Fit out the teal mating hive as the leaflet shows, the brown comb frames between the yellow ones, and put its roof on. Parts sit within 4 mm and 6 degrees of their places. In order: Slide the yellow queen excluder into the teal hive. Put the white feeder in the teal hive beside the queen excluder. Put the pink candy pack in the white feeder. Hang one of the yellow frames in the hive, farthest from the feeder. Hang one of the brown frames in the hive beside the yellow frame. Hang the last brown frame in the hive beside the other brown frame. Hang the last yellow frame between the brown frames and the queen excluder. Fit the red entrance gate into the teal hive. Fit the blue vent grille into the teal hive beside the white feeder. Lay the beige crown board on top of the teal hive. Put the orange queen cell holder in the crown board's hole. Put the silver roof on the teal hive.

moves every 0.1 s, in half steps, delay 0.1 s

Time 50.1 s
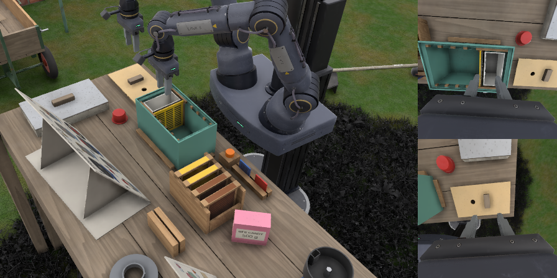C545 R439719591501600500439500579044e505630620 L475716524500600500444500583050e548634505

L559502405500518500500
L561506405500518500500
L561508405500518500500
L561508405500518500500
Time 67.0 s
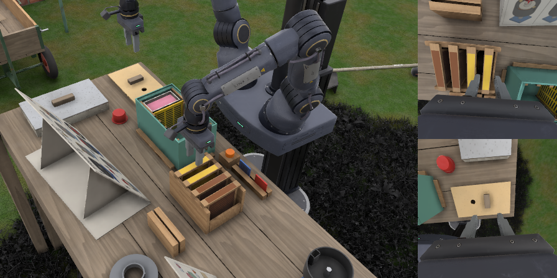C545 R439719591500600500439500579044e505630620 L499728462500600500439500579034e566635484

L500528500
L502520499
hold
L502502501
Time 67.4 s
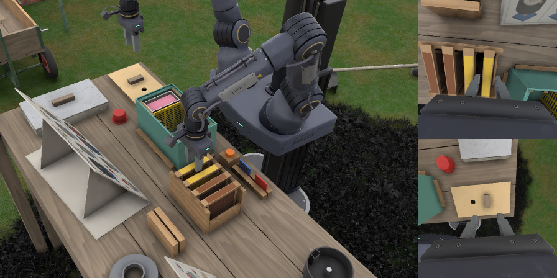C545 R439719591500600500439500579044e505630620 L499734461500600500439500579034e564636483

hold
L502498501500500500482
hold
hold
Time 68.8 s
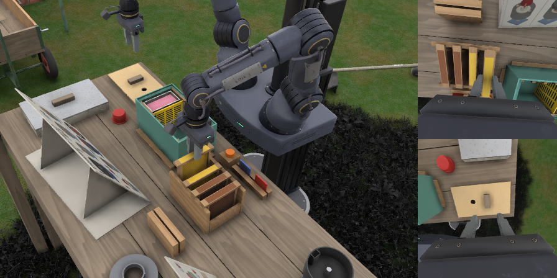C545 R439719591500600500439500579044e505630620 L499720461499600500439500579021e569634486

L500406523
L499428548
L496454576
L495476595
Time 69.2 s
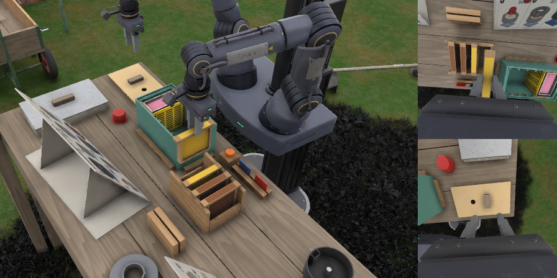C545 R439719591500600500439500579044e505630620 L498701467500600500439500579021e573631489

L495488603
L496496601
L496502592
L496522569
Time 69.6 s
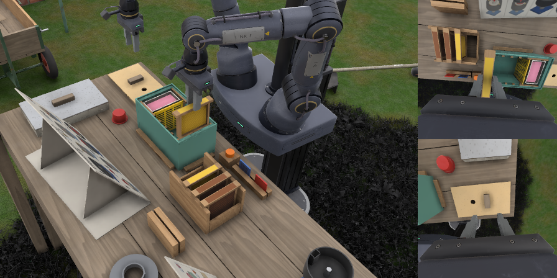C545 R439719591500600500439500579044e505630620 L497697487500600500439500579021e575630493

L499548542
L501570518
L502582506
L502584501
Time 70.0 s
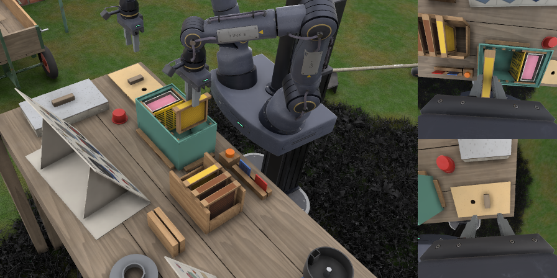C545 R439719591500600500439500579044e505630620 L496707498500600500439500579021e572630494

L502584499e470510488
L502572499e470510488
L502552499e477508492
L502528501
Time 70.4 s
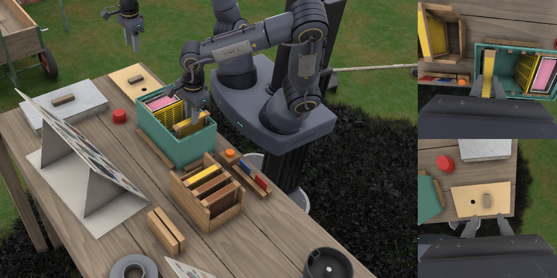C545 R439719591500600500439500579044e505629620 L496726498500600500439500579021e565632492

L504512501
hold
hold
hold
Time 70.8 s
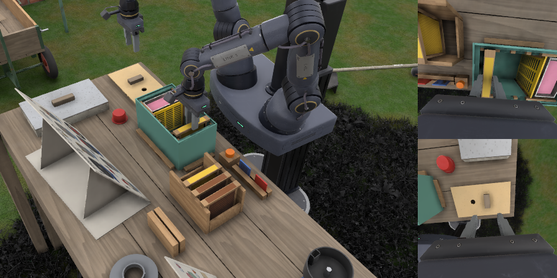C545 R439719591500600500439500579044e505630620 L496728498500600500439500579021e565632492

hold
hold
L502498499
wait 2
L502500499
L502502499
L502506499
L502508499
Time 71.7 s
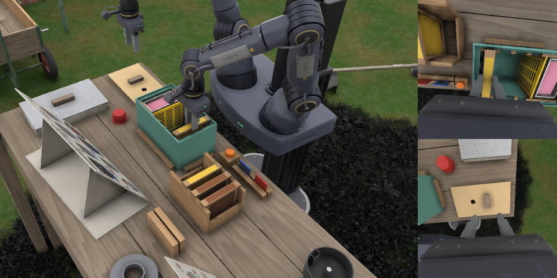C545 R439719591500600500439500579044e505630620 L496729498500600500439500579021e565632492

L502508499
L502506499
hold
L502500501
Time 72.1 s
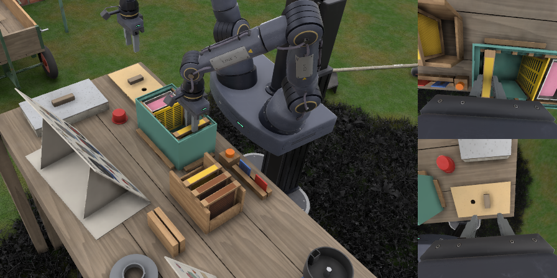C545 R439719591500600500439500579044e505630620 L496730498500600500439500579021e564632491

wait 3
L502500499500500500510
L502500499500500500504
hold
L502498501
hold
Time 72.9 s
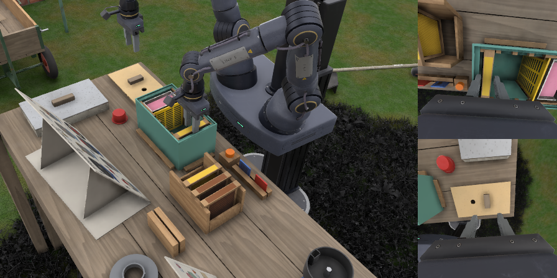C545 R439719591500600500439500579044e505630620 L496731498500600500439500579031e564632491

hold
hold
hold
hold
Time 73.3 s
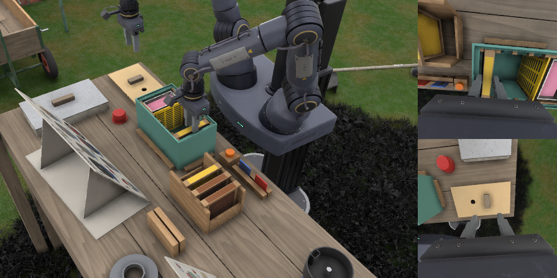C545 R439719591500600500439500579044e505630620 L496730498500600500439500579025e564632491

hold
hold
hold
hold
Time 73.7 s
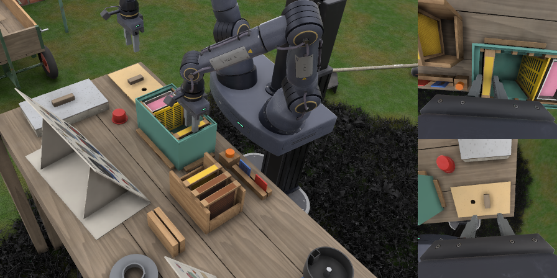C545 R439719591500600500439500579044e505630620 L496730498500600500439500579025e564632491

hold
hold
L502484499
L503468497500500500509
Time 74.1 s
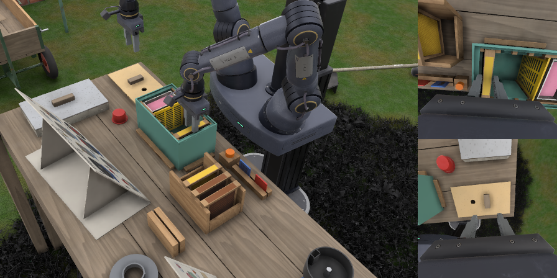C545 R439719591500600500439500579044e505630620 L496730498500600500439500579025e564632491

L506452490
L508444477
L515452450
L523472425
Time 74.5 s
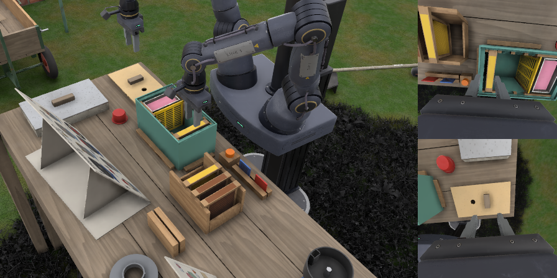C545 R439719591500600500439500579044e505630620 L498719492500600500439500579034e570631491

L529486409
L533488400
L532490398
L532492396
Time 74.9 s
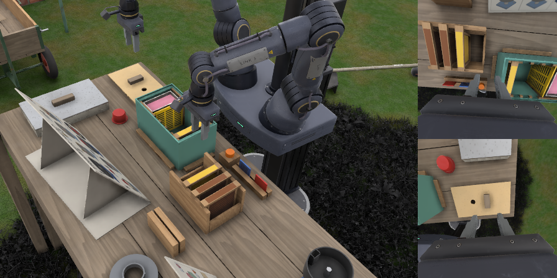C545 R439719591500600500439500579044e505630620 L503717474500600500439499579034e575631489

L532500398
L531510400
L528528412
L522542430
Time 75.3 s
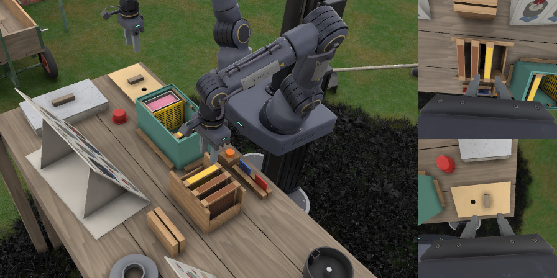C545 R439719591500600500439500579044e505630620 L509718453500600501439499579034e576633486

L514542459
L506532484
L503518497
hold
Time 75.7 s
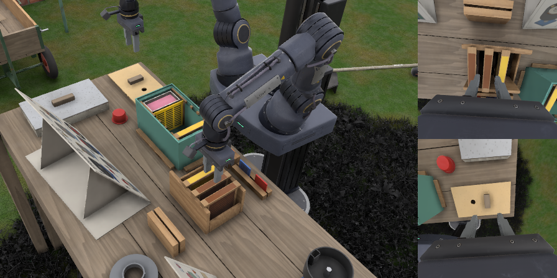C545 R439719591500600500439500579044e505630620 L512726445500600500439500579034e573635482

hold
hold
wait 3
L500510500
L500522500
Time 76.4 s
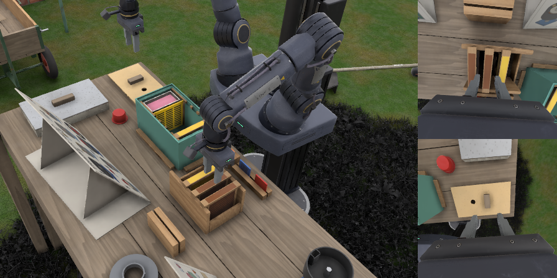C545 R439719591500600500439500579044e505630620 L512727445500600500439500579034e573635482

L502532499
L502534499
L502530501
L501522502
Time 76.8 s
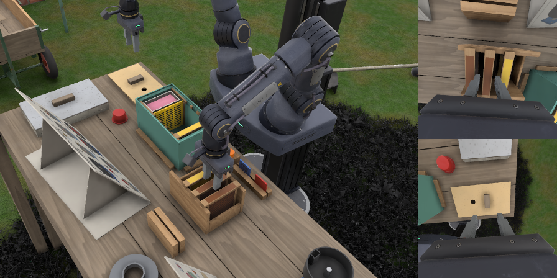C545 R439719591500600500439500579044e505630620 L512734444500600500439500579034e571636480

L501512502
hold
L502498501
L502496501500500500482
hold
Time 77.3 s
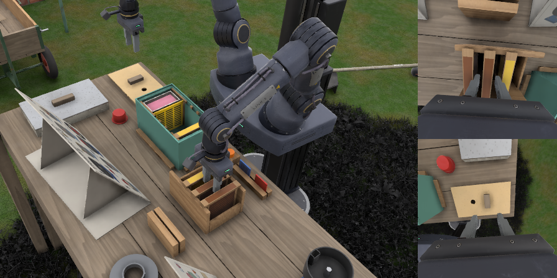C545 R439719591500600500439500579044e505630620 L512736445500600500439500579034e569637479

hold
hold
hold
hold
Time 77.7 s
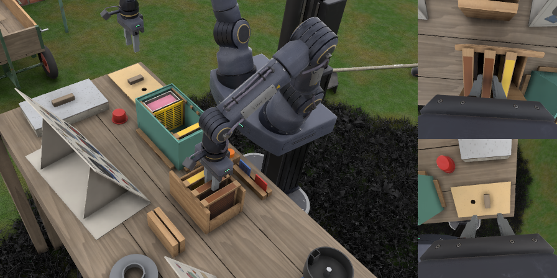C545 R439719591500600500439500579044e505630620 L512736445500600500439500579022e570637479

L500496500498500501494
L500484500
L502466501500500500500
L502436501
L502410501
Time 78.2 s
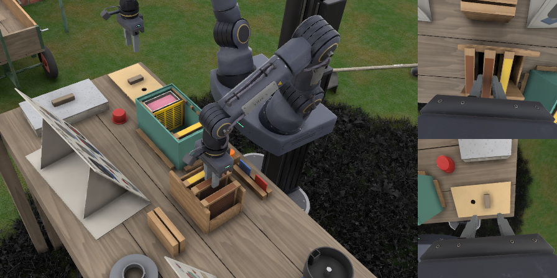C545 R439719591500600500439500579044e505630620 L512731445500600500439500579021e571636480

L501394502
L500390506
L495400520
L488414541
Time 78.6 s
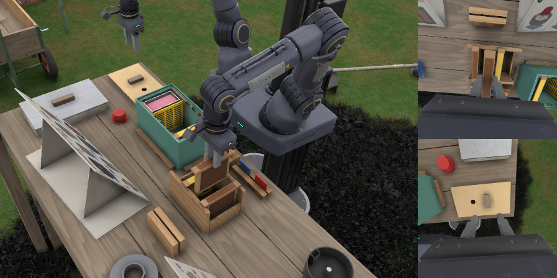C545 R439719591500600500439500579044e505630620 L511709445500600500439500579021e576633485

L479444568
L472470588
L468482602
L466486605
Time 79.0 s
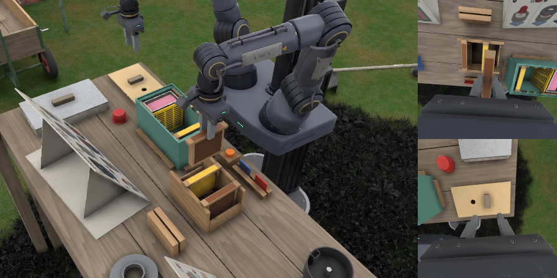C545 R439719591500600500439500579044e505630620 L506698461500600499439501579021e579631489

L465488607
L466488603
L466488605
L466490605
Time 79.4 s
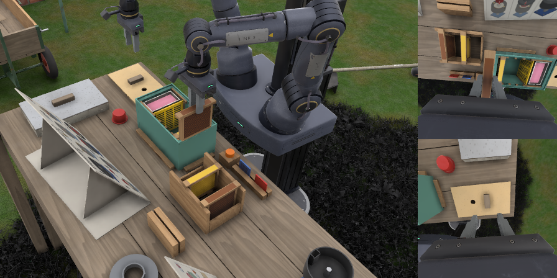C545 R439719591500600500439500579044e505630620 L497695486500600499439501579021e575630492

L470502593
L474520580
L484546554
L492570531
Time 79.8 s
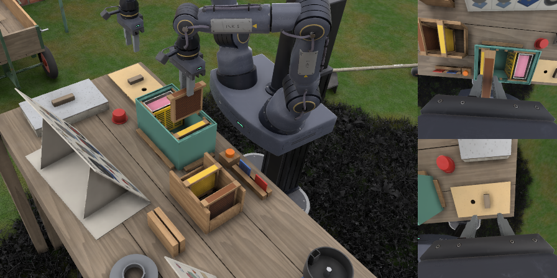C545 R439719591500600500439500579044e505630620 L491698502500600500439501579021e569630495

L499586513
L502590501
L502590499
L502582499
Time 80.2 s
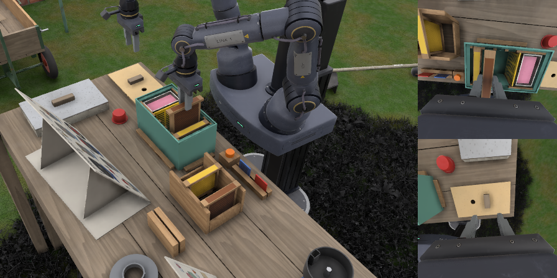C545 R439719591500600500439500579044e505630620 L490717505500600500439500579021e564631494

L504566499
L504540499
L502520499
hold
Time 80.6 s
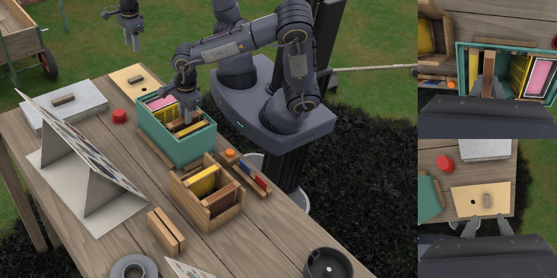C545 R439719591500600500439500579044e505630620 L491729505500600500439500579021e559633494

hold
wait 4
L504500501
L504504501
L504506501
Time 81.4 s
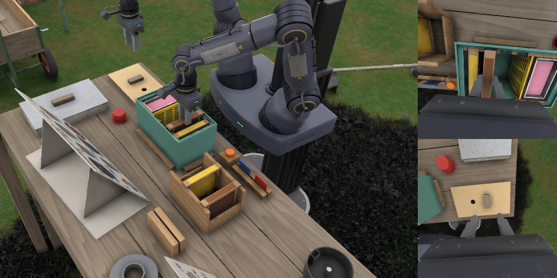C545 R439719591500600500439500579044e505630620 L491730505500600500439500579021e558633494

L502508499
L502510499
L502510499
L502508499
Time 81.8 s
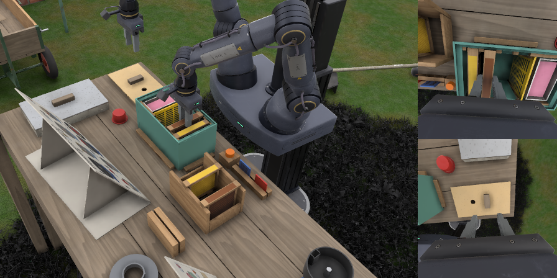C545 R439719591500600500439500579044e505630620 L491732505500600500439500579021e558633493

L502506499
L502504501
L502502501
hold
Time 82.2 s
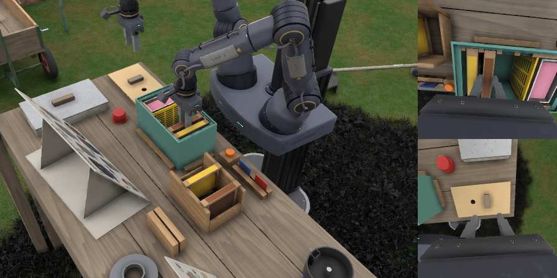C545 R439719591500600500439500579044e505630620 L491733505500600500439500579021e557634493

hold
L502500499500500500510
L502500499500500500504
hold
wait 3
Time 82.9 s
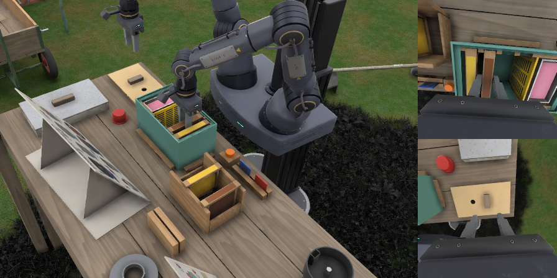C545 R439719591500600500439500579044e505630620 L491733505500600500439500579025e557634493

hold
L502484501
L502466501
L503440497
L507424488500500500509
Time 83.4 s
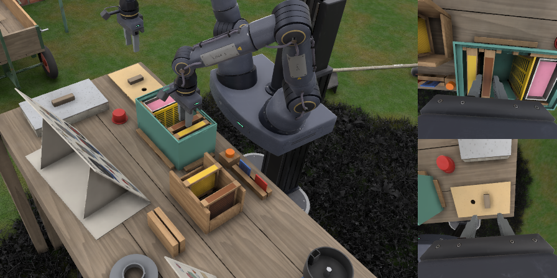C545 R439719591500600500439500579044e505630620 L491730505500600500439500579025e558633493

L516428469
L525450446
L532476421
L539496406
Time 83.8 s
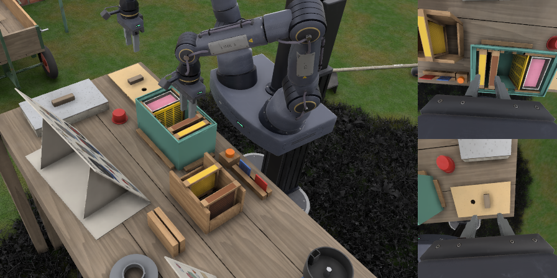C545 R439719591500600500439500579044e505630620 L493716498500600500439500579034e567631493

L543504399
L542506402
L541506400
L541506400
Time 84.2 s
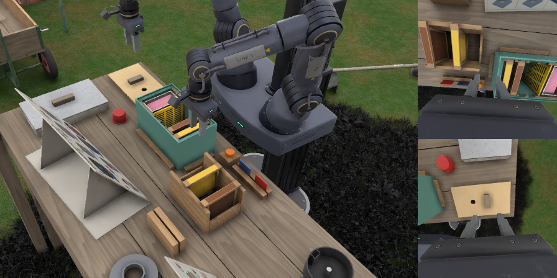C545 R439719591500600500439500579044e505630620 L502716477500600500439500579034e574631490

L543506399
L543506399
L541506400
L539508406
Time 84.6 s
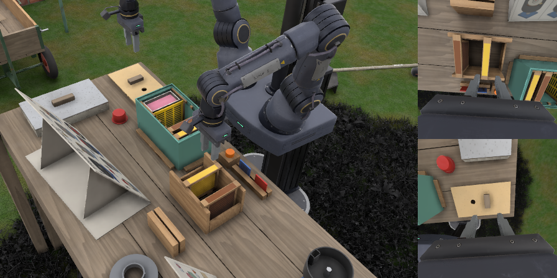C545 R439719591500600500439500579044e505630620 L510718455500600500439500579034e577632486

L534516420
L527528439
L515534465
L507530488
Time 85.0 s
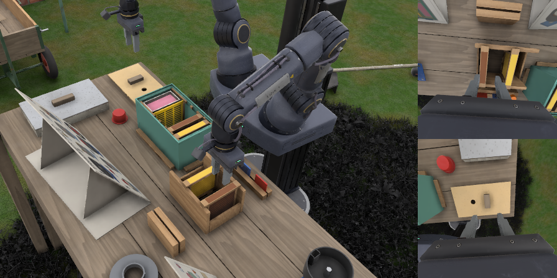C545 R439719591500600500439500579044e505630620 L518722438500600501439500579034e576635482

L502516499
L502504501
hold
hold
hold
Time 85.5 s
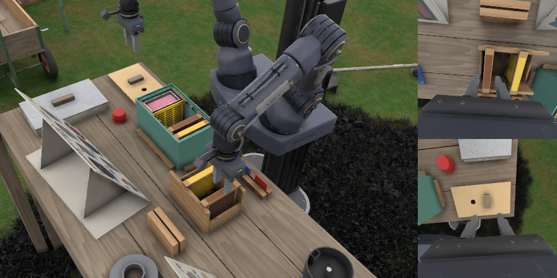C545 R439719591500600500439500579044e505630620 L518726436500600500439500579034e575635480

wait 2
L500510500
L500522500
L501532502
L501534502
L500530500
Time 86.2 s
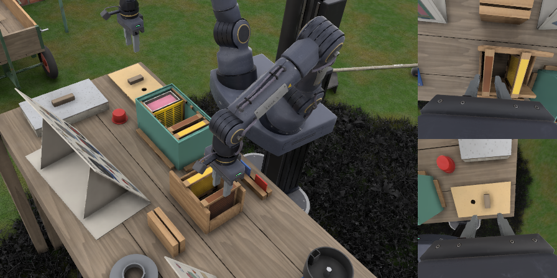C545 R439719591500600500439500579044e505630620 L518731436500600500439500579034e573636479

L502522501
L502512501
hold
hold
